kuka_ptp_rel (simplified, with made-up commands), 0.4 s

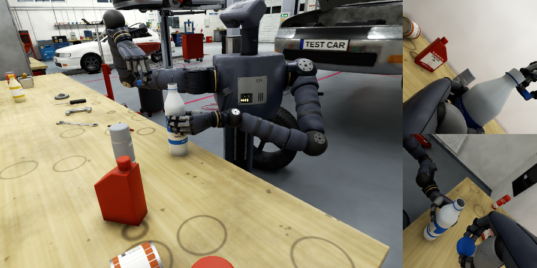R joints 93 115 -40 115 134 -102 -19, 220 -428 286, 1 0 -100, 78 63 0, 28, tips 15 24 124, 24 67 125, 6 66 125, -10 42 56, -22 41 51. L joints 51 -5 -86 113 -13 -35 150, 252 -324 158, -42 -90 5, -91 42 -5, 57, tips 17 -11 124, 21 -84 125, 4 -83 125, -13 -82 121, -27 -82 109. Torso joints 581. Camera 1066 -280 456, -91 5 -42, 8 100 -5

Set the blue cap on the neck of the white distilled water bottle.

R: PTP_REL {A1 -5.16, A2 -15.68, A3 13.87, A4 3.84, A5 1.29, A6 -0.81, A7 14.90}
R: GRIP(13.1)
L: PTP_REL {A1 -0.02, A2 -0.06, A3 -0.04, A4 0.03, A5 -0.04, A6 -0.08, A7 -0.03}
L: GRIP(42.6)
L: SET_thumb({thumb_x -1.1, thumb_y 0.5, thumb_z -0.4})
